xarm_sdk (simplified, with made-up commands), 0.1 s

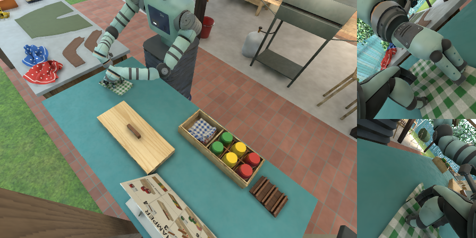R 478 -24 792, 0 -1 -100, -21 98 -1, 30, tips 13 19 104, 17 61 105, 3 62 105. L 557 -11 793, 0 1 -100, -21 98 1, 32, tips 13 -18 104, 18 -63 105, 3 -62 105. Base. Camera 883 836 1646, -44 -33 -83, -68 73 7
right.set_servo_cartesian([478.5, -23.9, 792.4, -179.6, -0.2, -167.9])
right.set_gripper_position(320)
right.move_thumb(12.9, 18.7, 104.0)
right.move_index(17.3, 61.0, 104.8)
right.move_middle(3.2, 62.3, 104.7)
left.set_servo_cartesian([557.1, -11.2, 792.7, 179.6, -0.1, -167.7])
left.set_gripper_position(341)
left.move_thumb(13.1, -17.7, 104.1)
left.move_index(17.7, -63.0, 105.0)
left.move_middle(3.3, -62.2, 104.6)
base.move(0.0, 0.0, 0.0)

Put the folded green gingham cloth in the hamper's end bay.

right.set_servo_cartesian([479.0, -24.4, 790.0, -179.3, -0.2, -167.8])
right.set_gripper_position(159)
right.move_thumb(13.5, 29.3, 101.9)
right.move_index(17.3, 54.0, 103.8)
right.move_middle(3.1, 59.1, 104.7)
left.set_servo_cartesian([557.2, -10.7, 789.4, 179.2, -0.2, -167.7])
left.set_gripper_position(171)
left.move_thumb(13.5, -28.8, 102.1)
left.move_index(17.7, -55.3, 104.0)
left.move_middle(3.3, -59.3, 104.6)
base.move(0.0, -0.1, 0.0)
